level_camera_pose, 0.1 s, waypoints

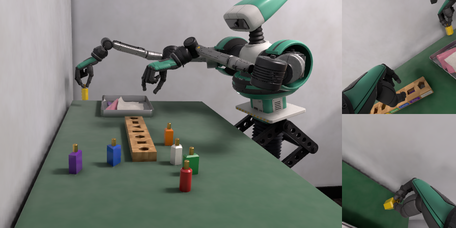R -400 264 1559, 0 100 0, -99 0 -15, 4, tips 15 35 124, 23 54 125, 7 55 125, -10 41 57, -22 41 52. L -69 214 1237, -26 96 -3, 94 26 23, 14, tips 15 -26 124, 15 -67 125, 6 -43 74, -10 -40 66, -22 -39 60. Base. Camera 370, 1 24 97, 100 -5 0
R400566640500600500401500485004t500500500i500500500m500500500r500500500l500500500 L483554559474596497594526523014t500500500i500500500m500500500r500500500l500500500 B500500500

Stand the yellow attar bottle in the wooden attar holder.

R405559637501600500401501486000t500509497i499495498m500495498l501499501 L483553559474596497594526523015i500499500m501500499 B500500501
